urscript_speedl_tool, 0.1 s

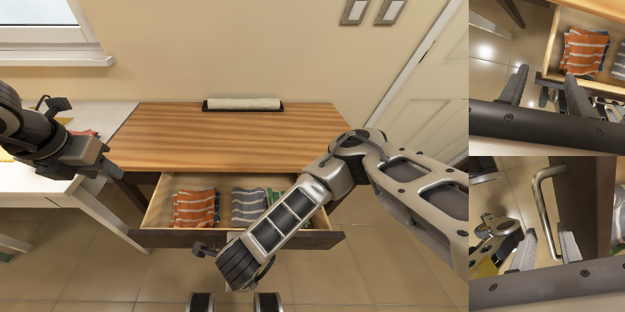R 6 529 118, 0 97 25, 1 -25 97, 29. L -296 297 234, 0 96 29, 100 -1 0, 50. Base. Head 0 46. Camera 1259, 0 72 70, 100 0 0

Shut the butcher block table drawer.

speedl(in_tool([0.003, -0.005, 0.060, 0.00, 0.00, 0.00]), a=5) # right
rq_move(187) # right
speedl(in_tool([0.000, 0.000, 0.000, 0.00, 0.00, 0.00]), a=5) # left
rq_move(139) # left
set_base([0.000, 0.000, 0.00])
set_head([0.00, 0.00])
